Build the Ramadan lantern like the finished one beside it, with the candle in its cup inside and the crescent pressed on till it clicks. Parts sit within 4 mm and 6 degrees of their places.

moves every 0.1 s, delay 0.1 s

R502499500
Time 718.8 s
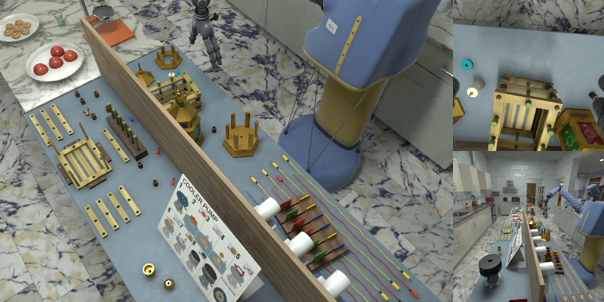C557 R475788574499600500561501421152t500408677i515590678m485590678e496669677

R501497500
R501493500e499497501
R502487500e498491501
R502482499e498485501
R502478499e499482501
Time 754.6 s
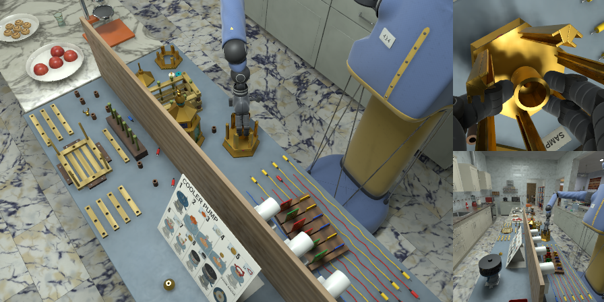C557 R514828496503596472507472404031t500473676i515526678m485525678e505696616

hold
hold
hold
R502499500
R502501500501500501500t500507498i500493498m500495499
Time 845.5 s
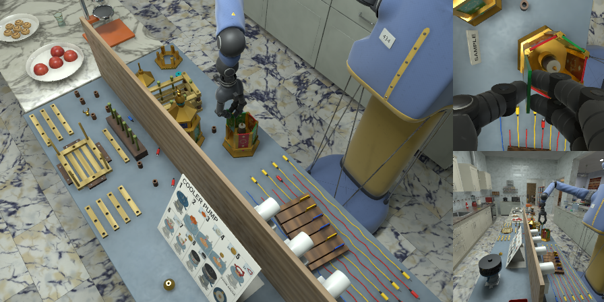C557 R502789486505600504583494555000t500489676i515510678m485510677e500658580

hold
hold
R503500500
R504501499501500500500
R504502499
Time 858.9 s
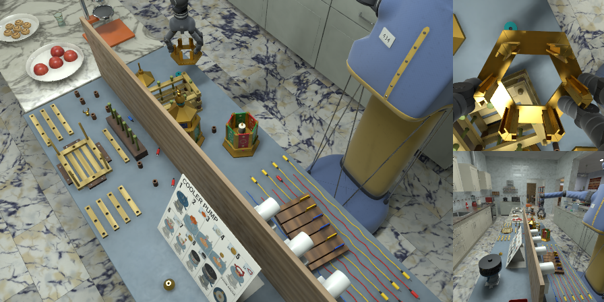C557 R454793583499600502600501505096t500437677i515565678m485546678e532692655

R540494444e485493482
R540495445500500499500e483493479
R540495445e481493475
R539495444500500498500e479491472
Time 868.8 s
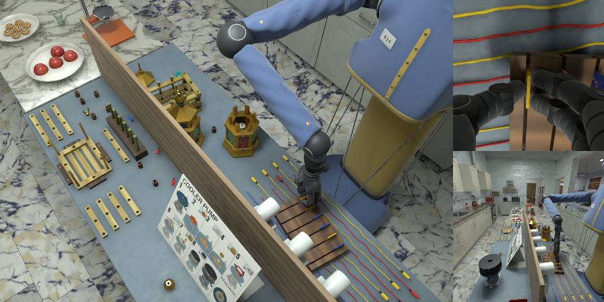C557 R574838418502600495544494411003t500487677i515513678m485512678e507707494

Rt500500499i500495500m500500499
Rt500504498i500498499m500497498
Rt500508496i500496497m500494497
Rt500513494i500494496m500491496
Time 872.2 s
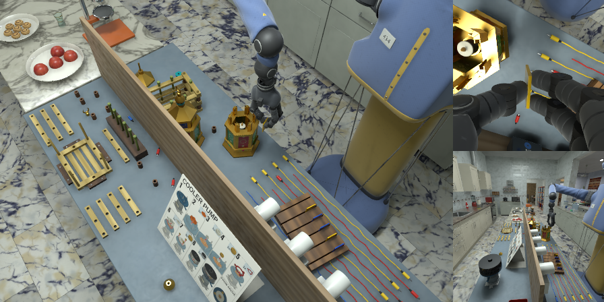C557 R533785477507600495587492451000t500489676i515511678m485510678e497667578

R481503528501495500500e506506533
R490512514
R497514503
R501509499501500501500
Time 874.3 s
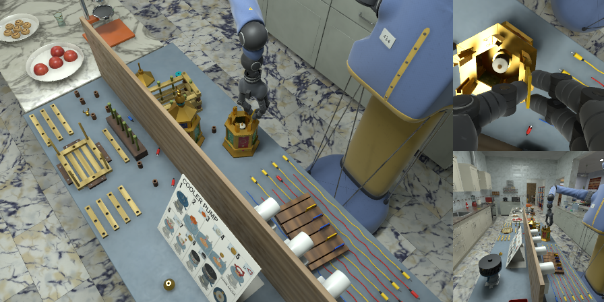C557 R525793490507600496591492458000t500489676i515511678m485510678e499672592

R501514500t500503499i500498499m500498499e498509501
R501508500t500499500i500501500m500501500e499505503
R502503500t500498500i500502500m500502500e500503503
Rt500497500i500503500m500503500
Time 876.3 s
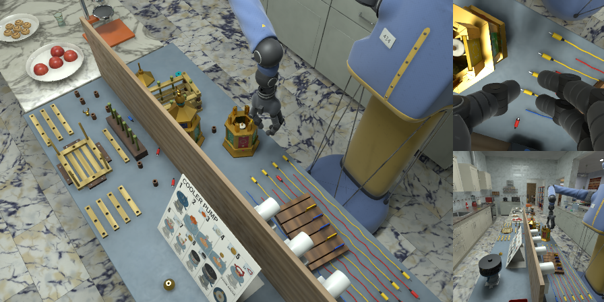C557 R539797467506600496583493445018t500479677i515519678m485520678e494674559

R534519456500514501500e500519440
R534520455499514500500e504520441
R534520454499514500500e507520442
R534520454500514500500e510522442
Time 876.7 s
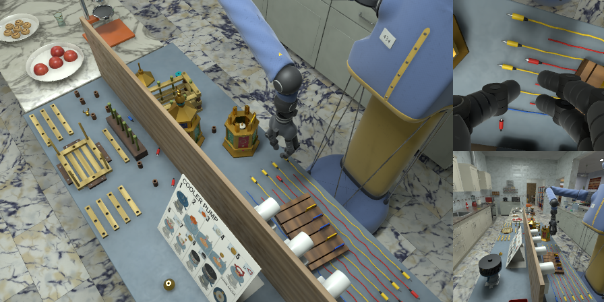C557 R551804450504600496572494431018t500479677i515519678m485520678e495679537

R534519454500514500500e512523445
R533519454499513500500e515522447
R533520455499511501500
R533521455500509501500
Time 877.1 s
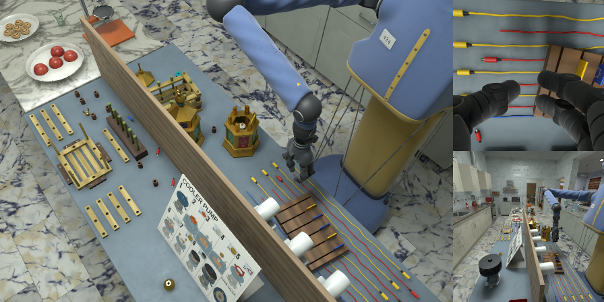C557 R565813429504600496556494417018t500479677i515519678m485520678e500688511

R532522457500508500500
R525525465499506500500e518524464
R517528477
R509523489
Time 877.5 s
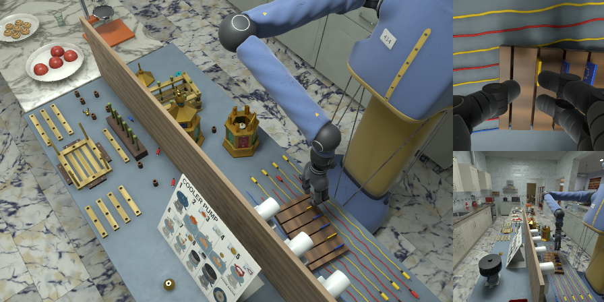C557 R578825410503600496545495411018t500479677i515519678m485520678e511700487

R503517497
R500508501
hold
hold
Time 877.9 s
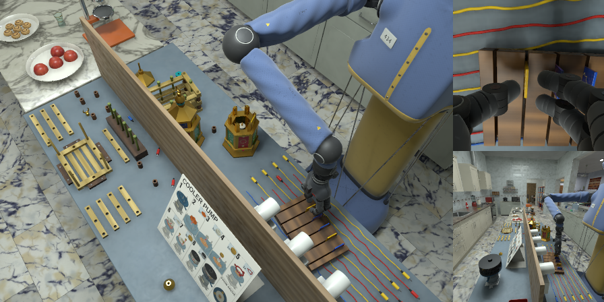C557 R579832408503600495545494411018t500479677i515519678m485520678e511704486

hold
hold
R501499500500501500500
R501503500
R502509500
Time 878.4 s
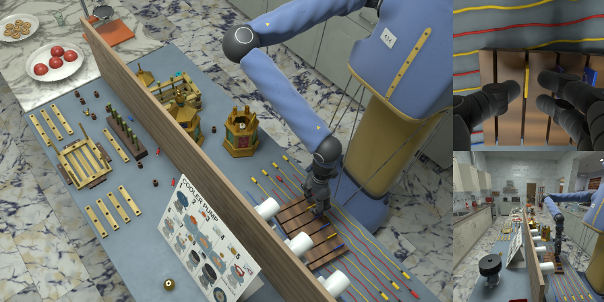C557 R579832408503600495545494411018t500479677i515519678m485520678e511704486

R502513500
R502513500
R502509500
R501504500
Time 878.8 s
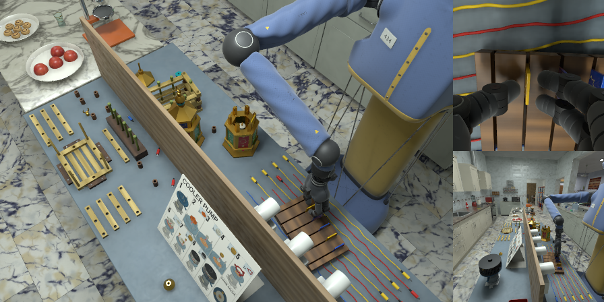C557 R579838408503600495544494411018t500479677i515519678m485520678e512709486

R501500500
hold
Rt500505500i500496500m500495500
hold
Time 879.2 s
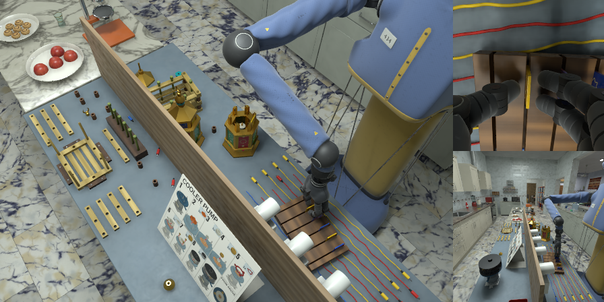C557 R579838408503600495544494411018t500479677i515519678m485519678e512709486

Rt500505500i500495500m500495500
Rt500505500i500495500m500495500
Rt500505500i500495500m500495500
Rt500505500i500495500m500495500
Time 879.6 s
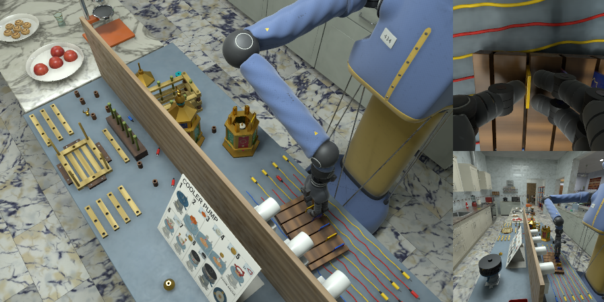C557 R579838408503600495544494411005t500486677i515513678m485513678e512709486

Rt500502500i500495500m500494500
Rt500502499i500499499m500498499
Rt500507497i500496498m500495497
Rt500511495i500494497m500493496
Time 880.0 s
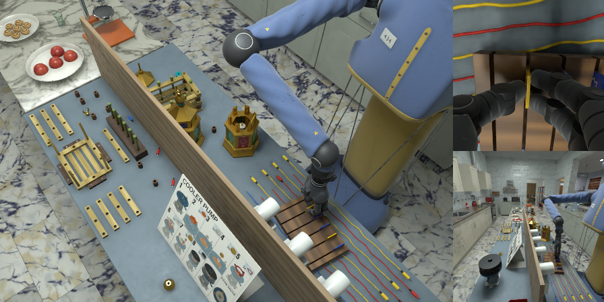C557 R579838408503600495544494411001t500488677i515511678m485511678e512709486

Rt500512494i500492496m500491496
hold
R501497499t500511495i500492497e500496499
R501494499
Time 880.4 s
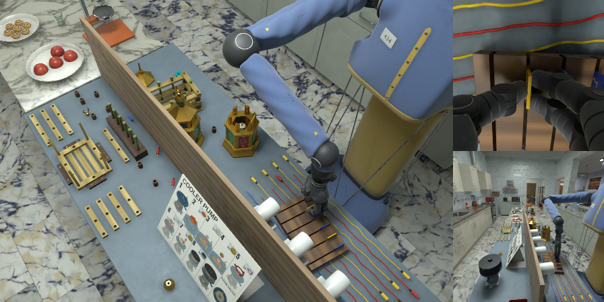C557 R579838408503600495544494411000t500489676i515511677m485510678e512709486

R502489500
R502485500
R501484500
R501487499
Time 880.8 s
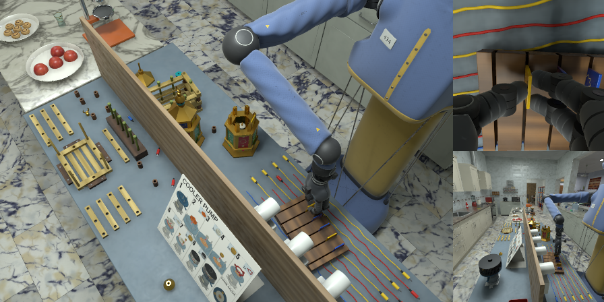C557 R579833408503600495544494411000t500489676i515511678m485510678e511706486

R501492499
R501496500
hold
hold
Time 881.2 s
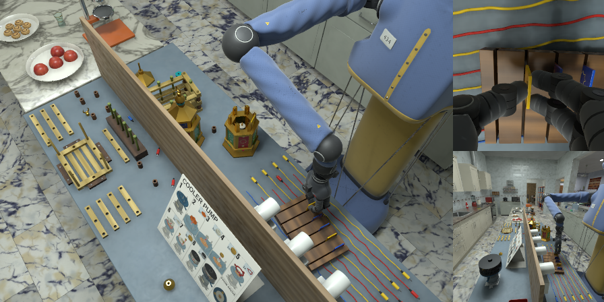C557 R579830408503600495544494411000t500489676i515511678m485510678e511703486

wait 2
R501491501
R499482503
R492473513500501500500e490480515
R484469525500502500500e484475530
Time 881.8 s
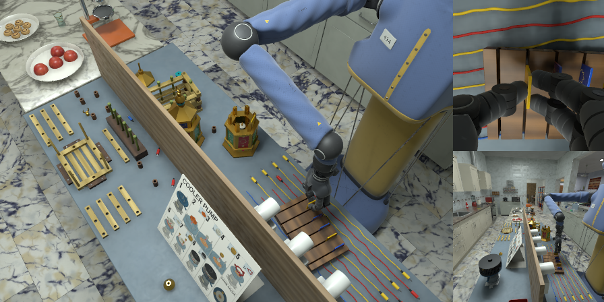C557 R578826410503600495544494411000t500489676i515511678m485510678e509698489

R476467536500503500500e478476544
R471469543500504500500e476480554
R468469546500505500500e478478558
R469471547501505499500e480479562
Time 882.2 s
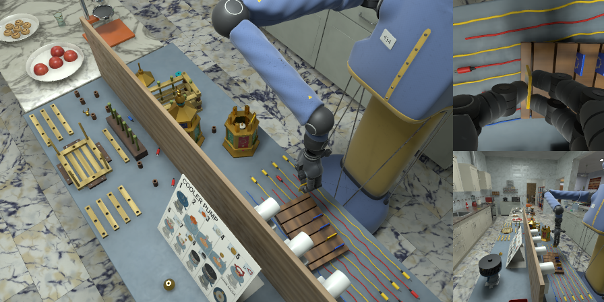C557 R569813424502600494540493409000t500489676i515511678m485510678e502690505

R469470546501506499500e483479564
R469471546501506500500e486480566
R469470546500506500500e490480569
R469470546500507500500
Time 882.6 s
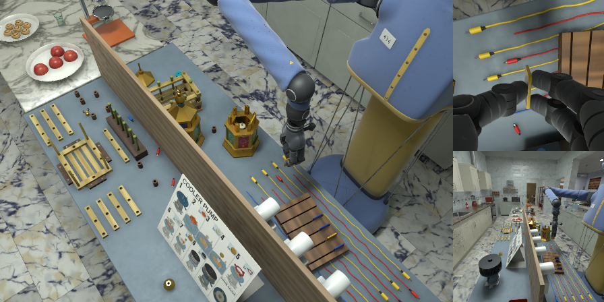C557 R553800447502600493532493405000t500489676i515511678m485510678e494678540

R468469546501507500500
R468470546501507500500e501485571
R469471546501507500500e505486571
R468473547501506500500e509490571
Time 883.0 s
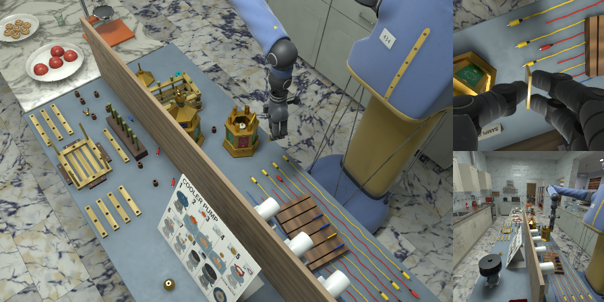C557 R539787468502600492521491403000t500489676i515511678m485510678e495671571

R467477548501506500500e512495573
R466482550500506500500e516500573
R465490551500505500500e518508572
R466497549501504500500e519509564
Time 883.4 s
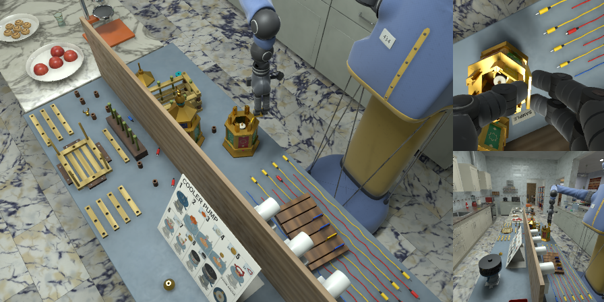C557 R525778490501600491513491401000t500489676i515511678m485510678e503671603

R473509541501503500500e517505547
R481518529501502501500e512504531
R490521514e504508514
R498517504e500509505
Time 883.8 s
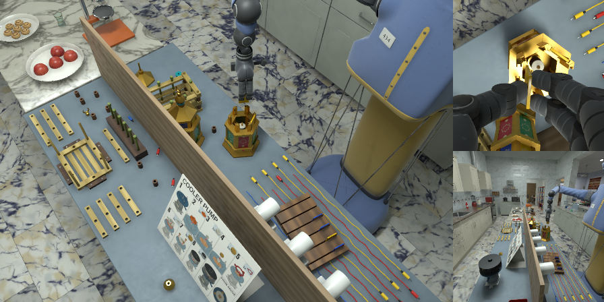C557 R515782505502600491509491401000t500489676i515511678m485510678e508672616

R501508500e500505502
R502502500
hold
hold
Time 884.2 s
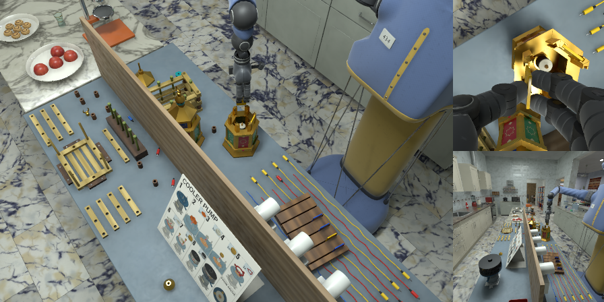C557 R514787506501600491509491401000t500489676i515511678m485510678e508674617

R502501499
R501503498
R500504499
R501505500
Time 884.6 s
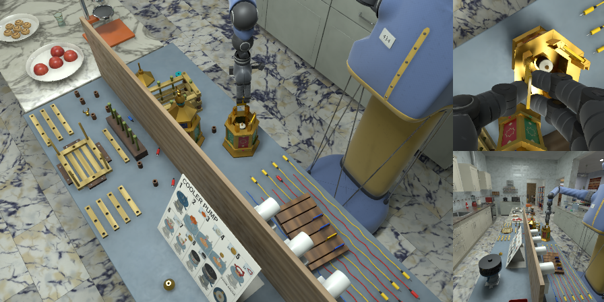C557 R514788506501600492509491401000t500489676i515511678m485510678e507675616

R502505500
R502504500
hold
hold
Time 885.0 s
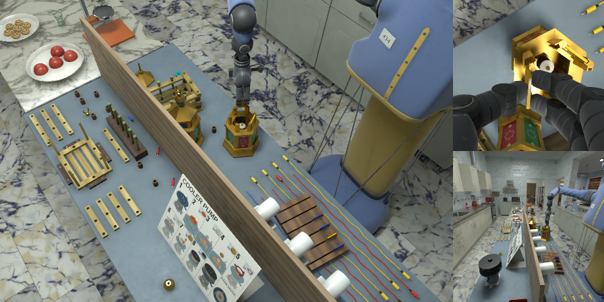C557 R513791506501600491509491401000t500489676i515511678m485510678e507676616

hold
R502503499
R501508499
R501513500
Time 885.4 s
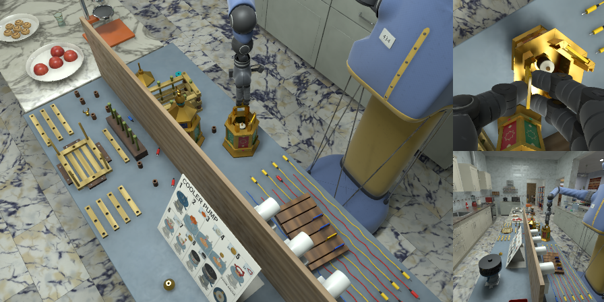C557 R514792506501600491509491401000t500489676i515511678m485510678e507677616

R501515500t500508497i500493497m500493497
R502513500t500503499i500498499m500498499e499506500
R502508499t500499500i500501500m500501500
R501502499t500498500i500502500m500502500
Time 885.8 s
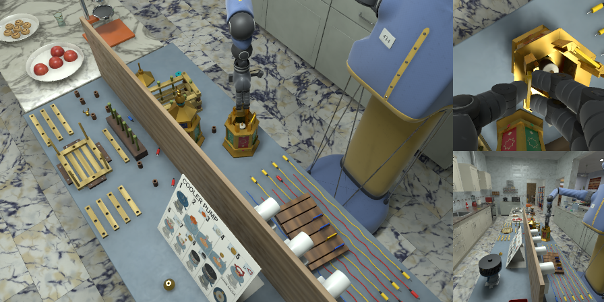C557 R514798506501600492509492401000t500489676i515511678m485511678e506680615

Rt500497500i500503500m500503500
Rt500496500i500504500m500504500
Rt500495500i500505500m500505500
hold
